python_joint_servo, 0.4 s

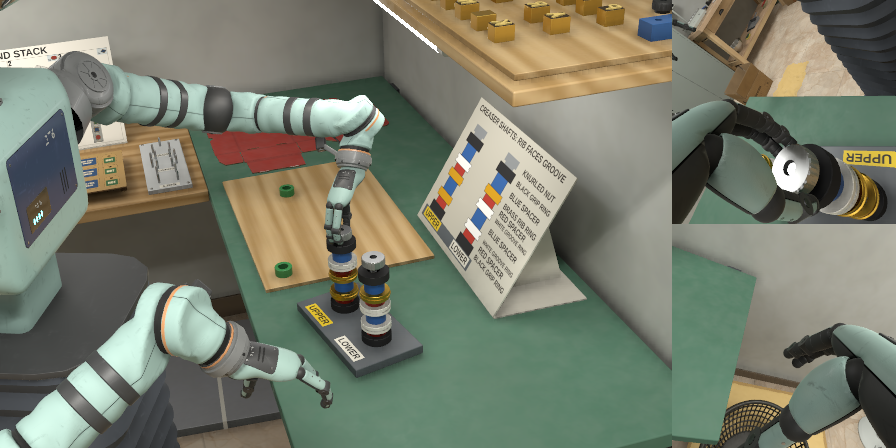R joints 21 52 -15 124 75 -90 78, 440 -220 1057, 0 35 -94, 100 0 0, 81, tips 13 -10 103, 18 89 104, 3 90 105. L joints 37 56 -29 79 135 -108 -49, 445 311 983, -1 1 -100, 20 98 0, 41, tips 11 -10 104, 21 -64 106, 6 -65 106. Torso joints 362. Base. Camera 643 -1045 1765, -13 86 -49, 99 12 -6
right.servo_j([0.361, 0.904, -0.259, 2.166, 1.310, -1.565, 1.355])
right.gripper.move(0.081)
right.move_thumb(0.013, -0.010, 0.103)
right.move_index(0.018, 0.089, 0.104)
right.move_middle(0.003, 0.090, 0.105)
left.servo_j([0.643, 0.969, -0.510, 1.377, 2.349, -1.887, -0.857])
left.gripper.move(0.041)
left.move_thumb(0.011, -0.010, 0.104)
left.move_index(0.021, -0.064, 0.106)
left.move_middle(0.006, -0.065, 0.106)
torso.move(0.362)
base.move(0.000, 0.000, 0.000)

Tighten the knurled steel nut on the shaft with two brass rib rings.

right.servo_j([0.362, 0.903, -0.260, 2.164, 1.310, -1.565, 1.354])
left.servo_j([0.386, 1.094, -0.395, 1.742, 1.822, -1.257, -0.230])
left.gripper.move(0.046)
left.move_thumb(0.012, -0.010, 0.104)
left.move_index(0.020, -0.070, 0.105)
left.move_middle(0.006, -0.069, 0.105)
base.move(0.000, 0.000, 0.001)
